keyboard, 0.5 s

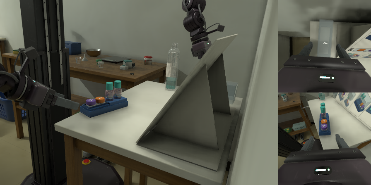R -196 228 584, 61 47 63, 72 0 -69, 74. L 300 176 867, 39 89 -24, -52 0 -85, 82. Base. Camera 289, 2 31 95, 100 -5 0

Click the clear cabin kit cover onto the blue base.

R> a1 L> d2 f4 s1
